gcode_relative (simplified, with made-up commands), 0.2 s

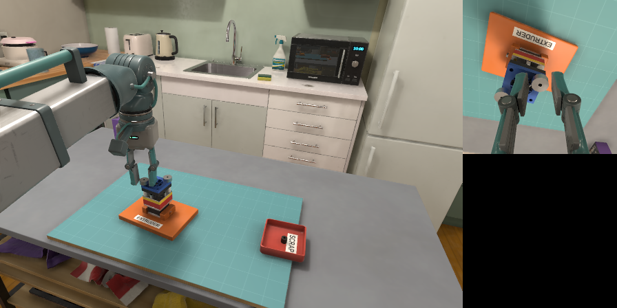R 707 46 922, 0 0 -100, -27 96 0, 27. Camera 258 -292 1271, 85 26 -47, 31 -95 4

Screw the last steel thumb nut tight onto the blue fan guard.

G91 G1 X0.0 Y0.0 Z0.0 A0.0 B0.0 C23.6 S27.3
